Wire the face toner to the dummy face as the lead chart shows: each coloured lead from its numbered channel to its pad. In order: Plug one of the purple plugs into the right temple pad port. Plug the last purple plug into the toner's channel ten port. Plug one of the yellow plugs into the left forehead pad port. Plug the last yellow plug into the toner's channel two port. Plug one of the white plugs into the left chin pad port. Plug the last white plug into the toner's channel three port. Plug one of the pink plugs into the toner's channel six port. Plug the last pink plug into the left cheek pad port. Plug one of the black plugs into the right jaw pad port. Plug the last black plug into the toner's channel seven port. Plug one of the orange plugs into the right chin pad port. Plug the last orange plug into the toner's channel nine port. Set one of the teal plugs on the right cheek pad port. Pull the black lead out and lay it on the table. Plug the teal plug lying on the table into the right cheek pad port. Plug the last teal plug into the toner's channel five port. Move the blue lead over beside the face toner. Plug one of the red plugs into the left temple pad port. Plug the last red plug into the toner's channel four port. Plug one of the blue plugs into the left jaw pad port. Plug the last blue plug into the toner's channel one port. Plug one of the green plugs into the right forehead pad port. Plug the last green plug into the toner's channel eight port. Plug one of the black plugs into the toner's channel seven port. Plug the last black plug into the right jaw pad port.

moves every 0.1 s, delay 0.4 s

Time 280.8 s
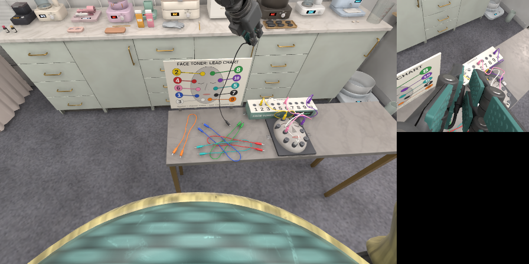C553 R544574405549573547570500429011e565461291

R492458501
R494467501500499500500e500496491
R496477501e499497494
R499488501e500498497
hold
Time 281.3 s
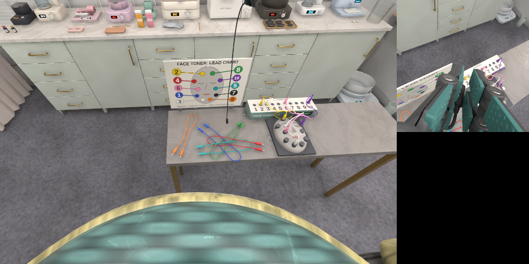C553 R539546406542577549576500435011e574458282

R500500500
hold
hold
hold
R499499500
